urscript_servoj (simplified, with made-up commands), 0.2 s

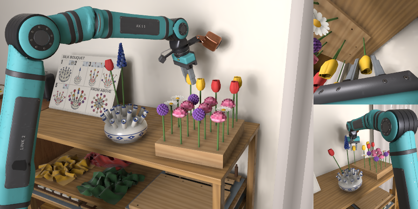R joints -58 13 86 -5 64 17, 499 662 209, 22 20 -96, -67 74 0, 34. Base. Camera 740 -611 570, -28 90 -34, 96 28 -6
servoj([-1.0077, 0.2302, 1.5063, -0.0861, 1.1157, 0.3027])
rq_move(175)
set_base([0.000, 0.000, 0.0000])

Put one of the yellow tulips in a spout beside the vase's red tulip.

servoj([-1.0078, 0.2278, 1.4682, -0.0842, 1.1571, 0.2988])
rq_move(198)
set_base([0.000, 0.000, -0.0005])
